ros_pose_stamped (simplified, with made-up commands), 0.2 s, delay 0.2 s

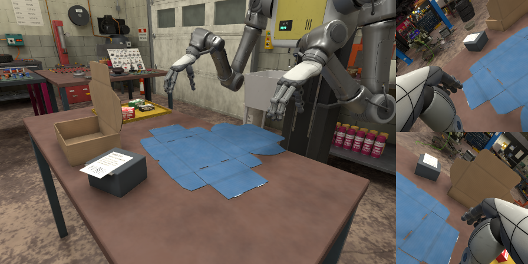R 523 -220 183, 0 0 -100, 100 0 0, 104, tips 9 -10 133, 25 112 135, 7 113 135, -11 113 131. L 423 238 189, 0 0 -100, -100 0 0, 104, tips 9 10 133, 25 -112 135, 7 -113 135, -11 -113 131. Base. Camera 989 639 383, -50 -78 -38, -84 54 1
right_pose: {position: {x: 0.5230, y: -0.2196, z: 0.1834}, orientation: {x: 0.707, y: 0.707, z: -0.001, w: 0.002}}
right_gripper: {position: 0.1037}
right_thumb: {thumb_x: 0.0088, thumb_y: -0.0100, thumb_z: 0.1331}
right_index: {index_x: 0.0249, index_y: 0.1122, index_z: 0.1349}
right_middle: {middle_x: 0.0065, middle_y: 0.1127, middle_z: 0.1353}
right_ring: {ring_x: -0.0114, ring_y: 0.1131, ring_z: 0.1313}
left_pose: {position: {x: 0.4226, y: 0.2379, z: 0.1887}, orientation: {x: 0.707, y: -0.707, z: 0.002, w: 0.001}}
left_gripper: {position: 0.1037}
left_thumb: {thumb_x: 0.0088, thumb_y: 0.0100, thumb_z: 0.1331}
left_index: {index_x: 0.0249, index_y: -0.1124, index_z: 0.1349}
left_middle: {middle_x: 0.0065, middle_y: -0.1126, middle_z: 0.1353}
left_ring: {ring_x: -0.0114, ring_y: -0.1132, ring_z: 0.1313}
base: {forward: 0.0000, left: 0.0000, turn_left: 0.000}

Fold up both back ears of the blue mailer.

right_pose: {position: {x: 0.5277, y: -0.2244, z: 0.1800}, orientation: {x: 0.707, y: 0.707, z: -0.001, w: -0.001}}
left_pose: {position: {x: 0.4274, y: 0.2331, z: 0.1879}, orientation: {x: 0.707, y: -0.707, z: -0.001, w: 0.001}}
base: {forward: 0.0005, left: -0.0005, turn_left: -0.001}
